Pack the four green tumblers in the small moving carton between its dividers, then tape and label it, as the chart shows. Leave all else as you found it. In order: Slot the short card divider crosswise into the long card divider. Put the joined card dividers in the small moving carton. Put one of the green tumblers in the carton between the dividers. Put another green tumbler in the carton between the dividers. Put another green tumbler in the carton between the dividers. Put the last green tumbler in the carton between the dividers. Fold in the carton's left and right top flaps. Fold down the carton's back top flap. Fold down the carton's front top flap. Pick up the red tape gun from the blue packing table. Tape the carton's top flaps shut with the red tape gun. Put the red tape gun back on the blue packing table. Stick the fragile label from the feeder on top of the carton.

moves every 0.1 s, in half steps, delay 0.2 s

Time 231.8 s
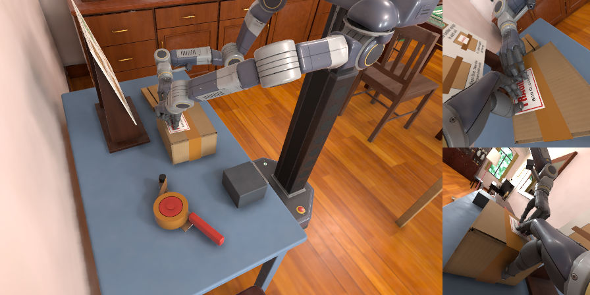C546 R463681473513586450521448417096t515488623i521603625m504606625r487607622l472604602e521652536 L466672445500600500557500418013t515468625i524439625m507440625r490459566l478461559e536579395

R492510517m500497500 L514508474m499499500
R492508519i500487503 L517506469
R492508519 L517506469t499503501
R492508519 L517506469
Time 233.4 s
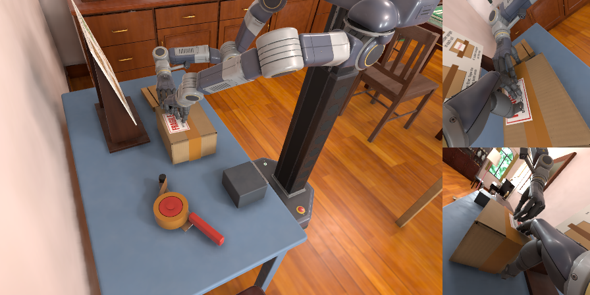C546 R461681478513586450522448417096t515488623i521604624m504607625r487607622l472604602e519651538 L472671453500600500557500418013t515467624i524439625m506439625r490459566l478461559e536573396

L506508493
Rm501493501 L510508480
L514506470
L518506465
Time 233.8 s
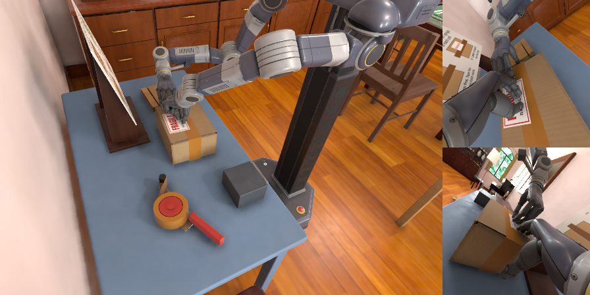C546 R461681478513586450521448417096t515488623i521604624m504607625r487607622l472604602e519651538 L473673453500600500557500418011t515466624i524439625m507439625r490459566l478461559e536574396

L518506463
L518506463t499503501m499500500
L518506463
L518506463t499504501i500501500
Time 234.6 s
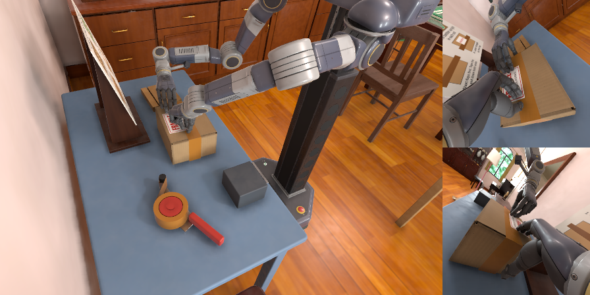C546 R461681478513586450521448417096t515488623i521603625m504605626r487607622l472604602e519651538 L478673440500600500557501418013t515467624i524439625m506439625r490459566l478461559e543574386

R503470505i500506499m500505499 L504470499i500499500
R504484501i501512498m500506499
Ri501512497m500505499 L502496498
hold
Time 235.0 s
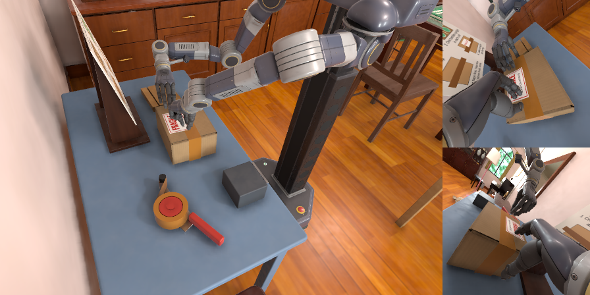C546 R460675479512586451521450416094t515488623i520593627m504601626r487607622l472604602e519650539 L478666439500600500557500418013t515468625i524439626m506439625r490459566l478461559e545568386

Ri500503499
hold
hold
L504500501
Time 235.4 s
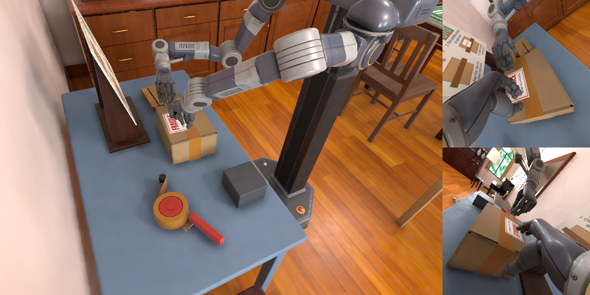C546 R460675479512587451521450416096t515488623i521605624m504606625r487607622l472604602e519650539 L478666439500600500557500418013t515467625i524439625m507439625r490459566l478461559e545568386

L504500499
hold
hold
hold
R495476522 L508468491t500508500i500492500m500491500
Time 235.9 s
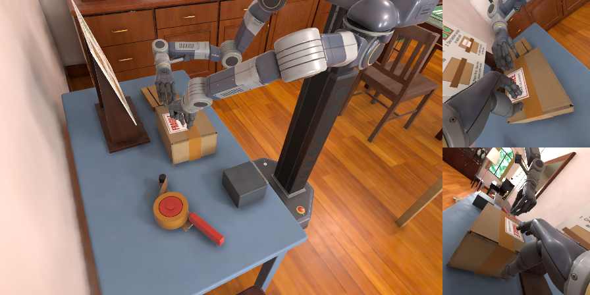C546 R460675479512586451521450416096t515488623i521606624m504606625r487607622l472604602e519650539 L479666439500600500557500418013t515467625i524439625m507439625r490459566l478461559e545568386

R490456545502504500500 L513438478502502500500t500517500i500484500m500483500
R500452557504516501500 L522436464509506506500t500517500i500483500m500483500
R514458558506528499500 L533450452518508510500
R521464556509532498500 L538464445524510511500i500496500
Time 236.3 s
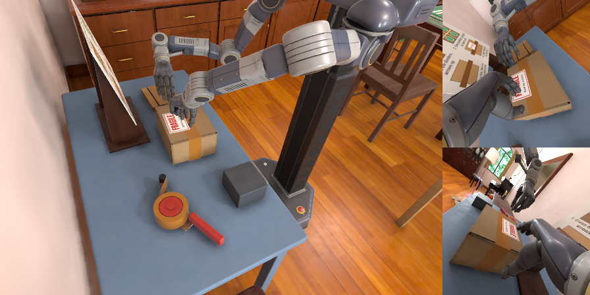C546 R459669485511587452519451415096t515488623i521606624m504606625r487607622l472604602e518649540 L480657436499600501556502417035t515478625i524428625m507427625r490459566l478461559e548563384

R523468554509532498500 L539474443526512514500
R523470554506532499500 L536480444525512516500
R521470556506534499500 L534482446526510514500
R521470556509534498500 L536482446526512514500
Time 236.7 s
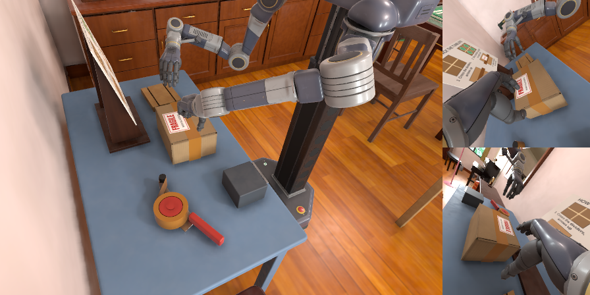C546 R462661498500590456497456410096t515488623i521606624m504606625r487607622l472604602e529654541 L488650424490598519548522415050t515485625i524421625m507421625r490459566l478461559e565570370

R521468556509532498500 L533482450524512513500
R521468556506532499500 L521490470515506507500
R521470556506532499500 L508498491506502501500
R521472556509532498500
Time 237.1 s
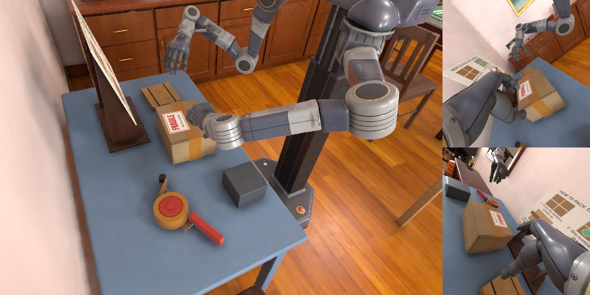C546 R466654510490592462473461412096t515488623i521606624m504606625r487607622l472604602e538656540 L494646414482591538538542417050t515486625i524421625m507421625r490459566l478461559e580582363

R520472551509530498500
R514482532504518499500
hold
R502500500500500500500
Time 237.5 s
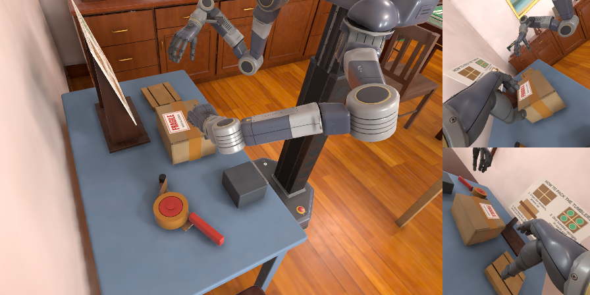C546 R470648522483594470453466419096t515488623i521606624m504606625r487607622l472604602e542657538 L495646414482590539537543418050t515486625i524421625m507421625r490459566l478461559e581584362

R500500500
hold
hold
R502498502 L502498502
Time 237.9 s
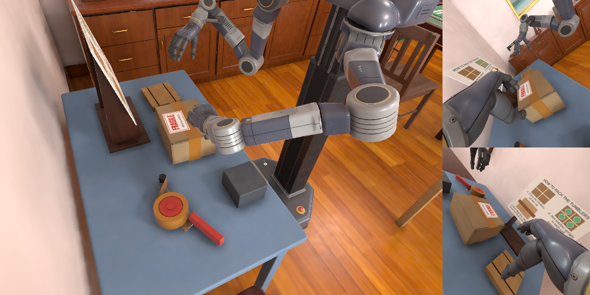C546 R470648522482594471452466419096t515488623i521606624m504606625r487607622l472604602e542657538 L495646413483591539537542418050t515486625i524421625m507421625r490459566l478461559e581584362

hold
hold
hold
hold
hold
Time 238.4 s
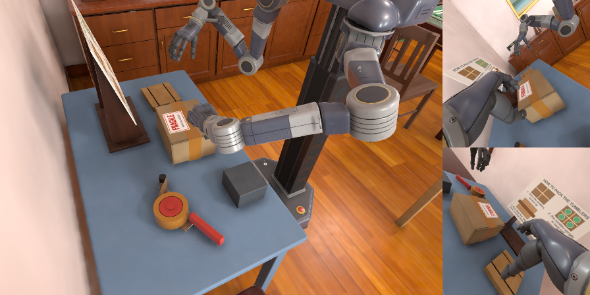C546 R470648523483594471452466419096t515488623i521606624m504606625r487607622l472604602e542657538 L495646414483591539537542418050t515486625i524421625m507421625r490459566l478461559e581584362

hold
hold
hold
hold
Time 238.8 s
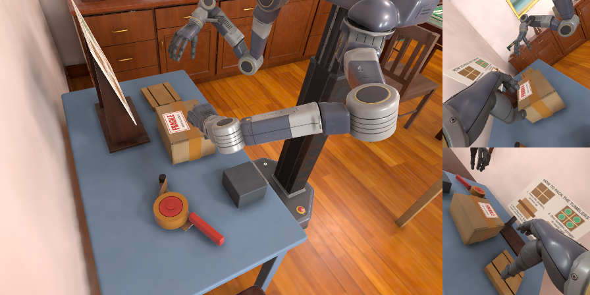C546 R470648523483594471452466419096t515488623i521606624m504606625r487607622l472604602e542657538 L495646414483591539537542418050t515486625i524421625m507421625r490459566l478461559e581584362

hold
hold
hold
hold
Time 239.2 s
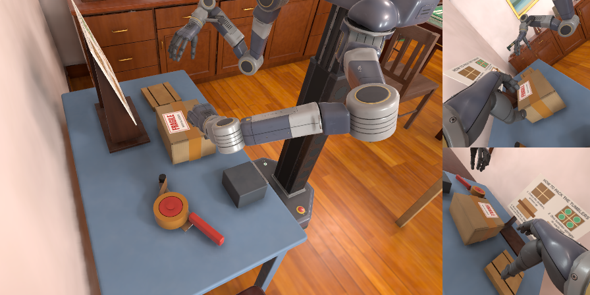C546 R470648522483594471452466419096t515488623i521606624m504606625r487607622l472604602e542657538 L495646414483591539537542418050t515486625i524421625m507421625r490459566l478461559e581584362

done
